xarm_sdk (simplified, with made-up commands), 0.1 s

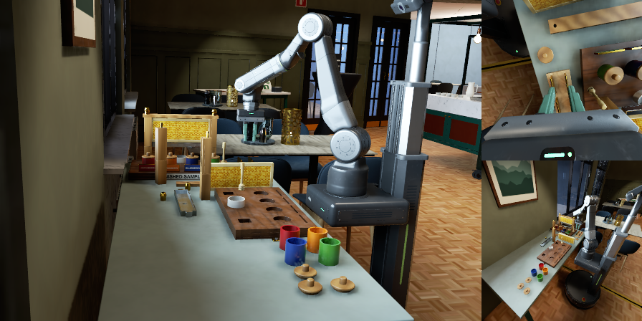R 344 -362 162, 0 1 -100, 99 -12 0, 26. Base. Camera 820 1559 503, -22 -95 -22, -98 21 4
arm.set_servo_cartesian([344.5, -362.2, 161.7, 179.8, -0.6, 83.3])
arm.set_gripper_position(201)
base.move(0.0, 0.0, 0.0)

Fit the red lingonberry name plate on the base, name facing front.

arm.set_servo_cartesian([326.1, -422.5, 151.4, 180.2, -0.2, 85.8])
base.move(-0.2, -0.2, 0.0)
